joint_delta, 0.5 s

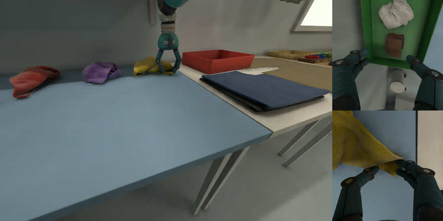R joints 112 34 -114 31 -58 70 -66, 703 -233 27, 7 -5 -100, -14 -99 4, 37, tips 0 -28 146, 12 27 146, -12 26 147. L joints 85 116 -64 123 -86 81 -59, 385 470 160, 8 21 -97, -1 -98 -21, 81, tips 0 50 145, 12 -48 147, -12 -48 147. Torso joints 410. Base. Head -20 35. Camera 182 -30 175, 77 -28 -58, -34 -94 0

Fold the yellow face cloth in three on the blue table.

R487489503481500496492501t500500500i500500500m500500500 L500499500499500501500501t500500500i500500500m500500500 B500500500
